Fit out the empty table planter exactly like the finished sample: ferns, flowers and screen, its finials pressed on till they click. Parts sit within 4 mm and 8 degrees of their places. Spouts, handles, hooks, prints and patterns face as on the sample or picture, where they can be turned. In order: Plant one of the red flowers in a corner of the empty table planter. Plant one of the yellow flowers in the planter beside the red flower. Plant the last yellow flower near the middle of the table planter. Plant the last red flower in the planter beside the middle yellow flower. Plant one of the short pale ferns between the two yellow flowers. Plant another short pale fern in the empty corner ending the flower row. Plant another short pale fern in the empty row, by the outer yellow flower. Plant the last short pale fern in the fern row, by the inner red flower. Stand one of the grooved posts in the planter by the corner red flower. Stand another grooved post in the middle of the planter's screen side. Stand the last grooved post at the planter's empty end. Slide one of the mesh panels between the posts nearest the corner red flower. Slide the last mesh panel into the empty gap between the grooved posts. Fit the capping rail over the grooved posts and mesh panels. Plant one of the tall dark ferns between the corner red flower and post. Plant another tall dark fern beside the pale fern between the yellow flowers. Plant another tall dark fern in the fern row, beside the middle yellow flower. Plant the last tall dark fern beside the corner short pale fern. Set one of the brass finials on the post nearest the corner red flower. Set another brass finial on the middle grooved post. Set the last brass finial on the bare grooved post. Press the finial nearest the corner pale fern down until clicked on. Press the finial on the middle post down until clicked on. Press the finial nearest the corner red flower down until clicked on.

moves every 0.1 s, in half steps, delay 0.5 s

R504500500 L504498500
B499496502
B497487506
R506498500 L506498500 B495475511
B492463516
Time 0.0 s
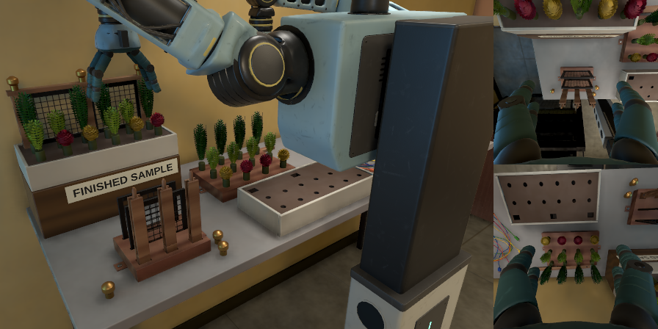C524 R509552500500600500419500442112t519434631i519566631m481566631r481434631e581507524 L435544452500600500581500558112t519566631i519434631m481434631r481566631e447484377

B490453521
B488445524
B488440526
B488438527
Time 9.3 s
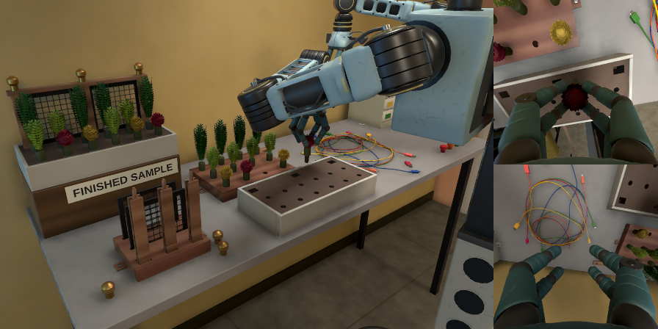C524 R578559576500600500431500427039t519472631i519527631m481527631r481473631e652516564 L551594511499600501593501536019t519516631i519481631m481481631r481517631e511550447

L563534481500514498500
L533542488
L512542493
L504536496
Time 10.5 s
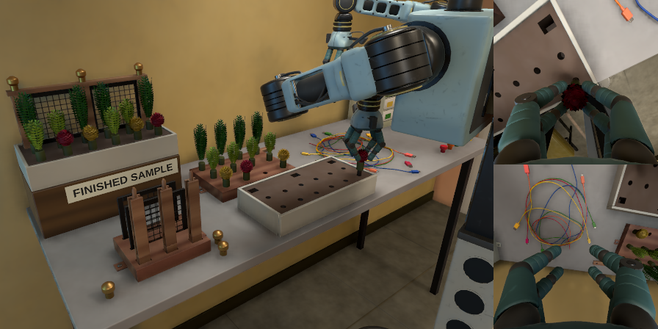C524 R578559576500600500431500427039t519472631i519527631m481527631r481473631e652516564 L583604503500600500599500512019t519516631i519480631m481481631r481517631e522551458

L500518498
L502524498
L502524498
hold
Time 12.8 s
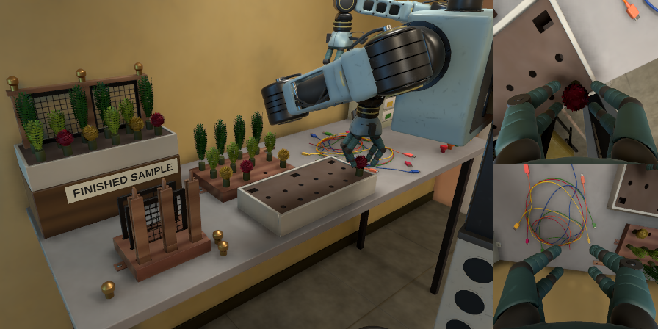C524 R578559576500600500431500427039t519472631i519527631m481527631r481473631e652516564 L583606503500600500599500512041t519529631i519471631m481471631r481529631e522552458

L384492555e469484475
L377502560
L373508560
L373510562502502502500
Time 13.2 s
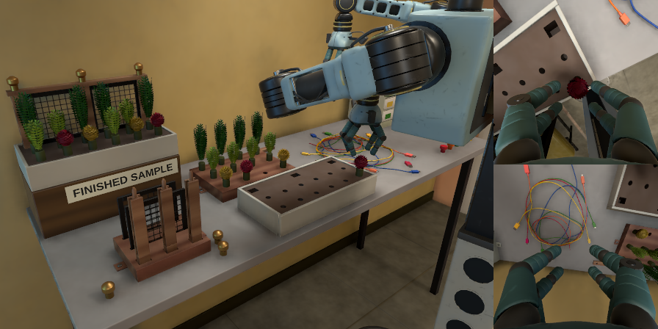C524 R578559576500600500431500427039t519472631i519527631m481527631r481473631e652516564 L580597505500600500599500512041t519529631i519471631m481472631r481529631e519547457

L373512562
L373516562
L384528555
L404542545
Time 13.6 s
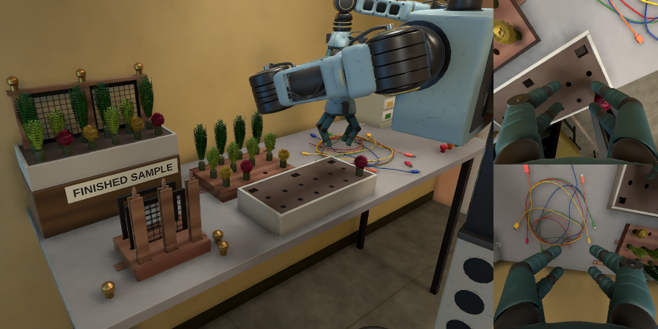C524 R578559576500600500431500427039t519472631i519527631m481527631r481473631e652516564 L561596514501600499599500512041t519529631i519471631m481472631r481529631e514544454

L435554529
L465562514
L484560505
L496550500
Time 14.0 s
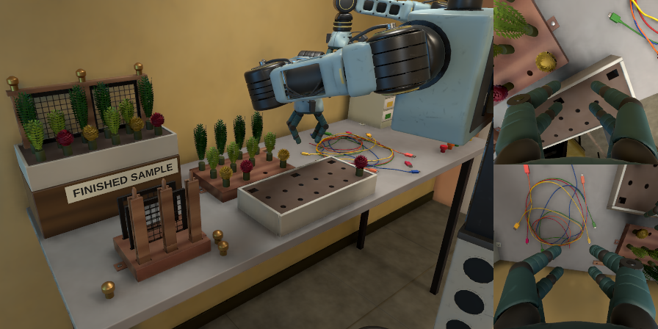C524 R578559576500600500431500427039t519472631i519527631m481527631r481473631e652516564 L541598525500600499599500511041t519529631i519471631m481472631r481529631e513542454

L500538498
L502528496
L500518496
hold
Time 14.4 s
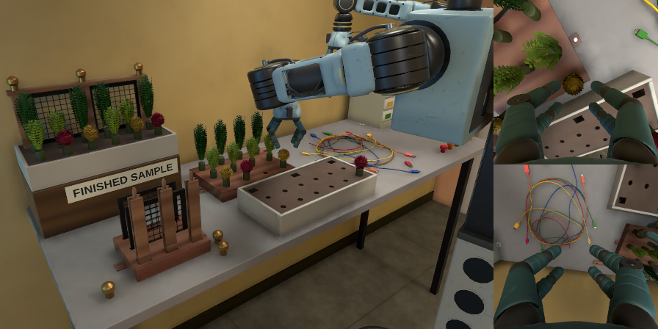C524 R578559576500600500431500427039t519472631i519527631m481527631r481473631e652516564 L530607530500600499599500511041t519529631i519471631m481472631r481529631e516544455

hold
hold
hold
Lt500495500i500505500m500504500r500496500
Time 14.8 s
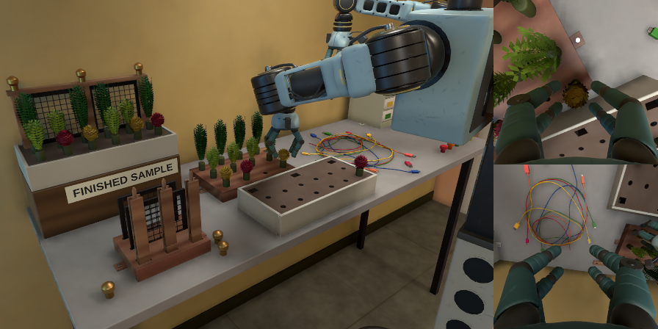C524 R578559576500600500431500427039t519472631i519527631m481527631r481473631e652516564 L530613530500600500599500511041t519529631i519471631m481472631r481529631e517546456

hold
Lt500495500i500505500m500504500r500496500
Lt500495500i500505500m500504500r500496500
Lt500495500i500505500m500504500r500496500
Lt500495500i500505500m500504500r500496500
Lt500495500i500505500m500504500r500496500
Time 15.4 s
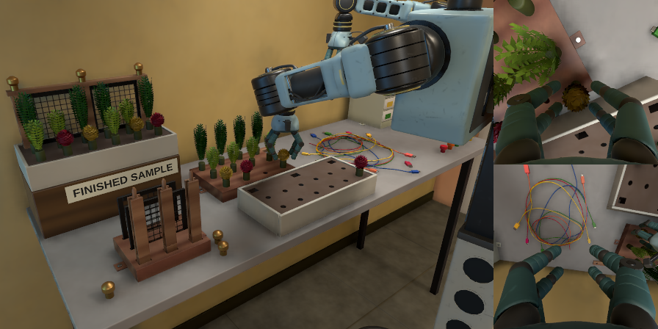C524 R578559576500600500431500427039t519472631i519527631m481527631r481473631e652516564 L530614530500600500599500511038t519527631i519473631m481473631r481527631e517547456

L502496498t500495500i500505500m500504500r500496500
L502482498t499500500i500501500m500504500r500496500
L502466498m500499500r500496500
L500452496t500497499i500504498m500502499r500498499
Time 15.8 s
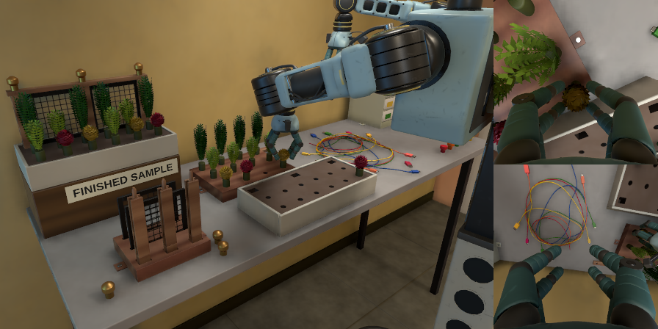C524 R578559576500600500431500427039t519472631i519527631m481527631r481473631e652516564 L530614530500600500599500511026t519521631i519479631m481478631r481523631e517547456

L502442494t500494499i500507498m500505499r500496499
L517438481500506500500r500497499
L536436466500512500500t500496499
L561444443498522500500e477494477
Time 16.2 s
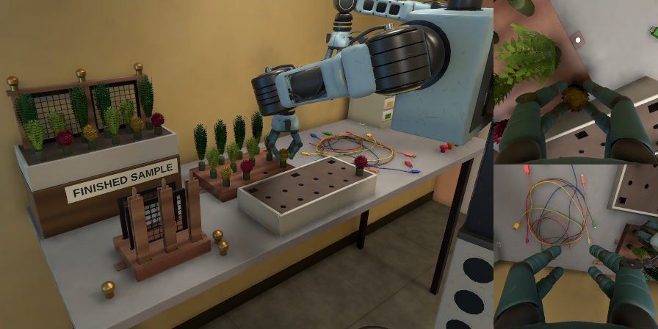C524 R578559576500600500431500427039t519472631i519527631m481527631r481473631e652516564 L530613531500600500599500511022t518519631i519481632m481480631r481519631e516546456

L581454426498528500500r500496499
L592466416498534498500i500507498m500505498
L598474409498536498500
L600478407498536498500
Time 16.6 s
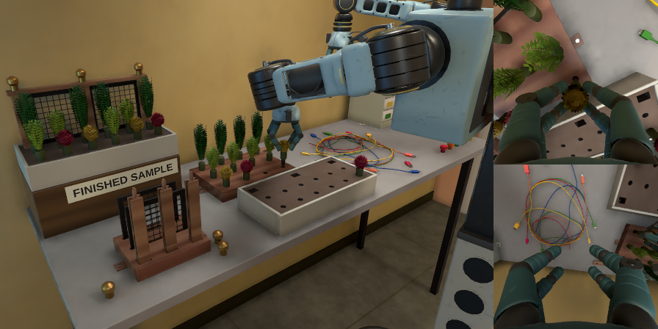C524 R578559576500600500431500427039t519472631i519527631m481527631r481473631e652516564 L531604529500600500600500510019t518517631i519482631m481481631r481519631e513542454

L602482407498536498500t500496499m500504499r500495499
L602486407498536500500
L598494411498534500500
L586508422498530498500
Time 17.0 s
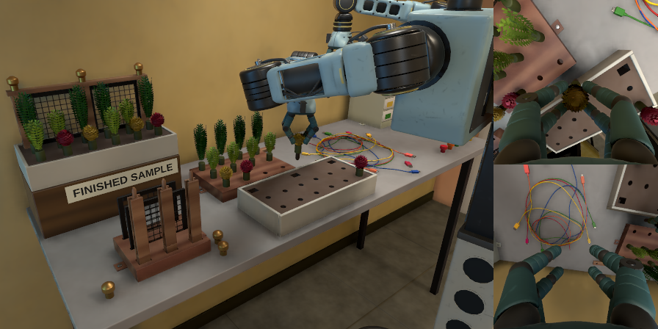C524 R578559576500600500431500427039t519472631i519527631m481527631r481473631e652516564 L544596518499600501600501494019t518517631i519482631m481481631r481519631e509542449

L569524437498524498500
L544536458498516498500
L523540475
L508538490
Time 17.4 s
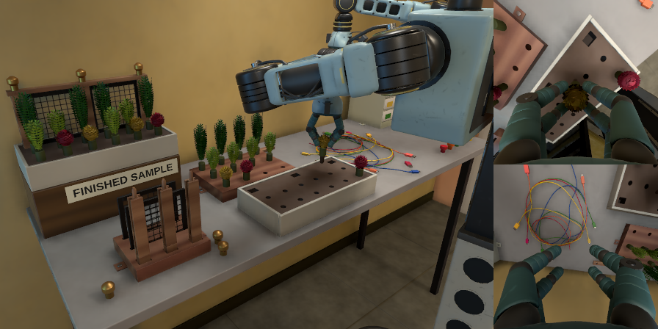C524 R578559576500600500431500427039t519472631i519527631m481527631r481473631e652516564 L560593504499600501597501474018t518517631i519482631m481481631r481518631e509543448

L504534494
L500528496
L500520496
hold
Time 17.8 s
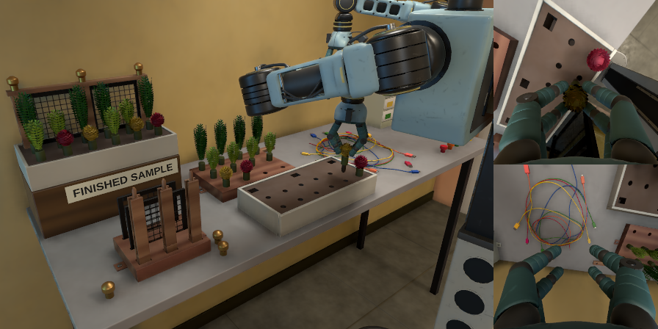C524 R578559576500600500431500427039t519472631i519527631m481527631r481473631e652516564 L571597494499600500592501462018t518516631i519482631m481481631r481518631e510546448

hold
hold
L500500498
hold
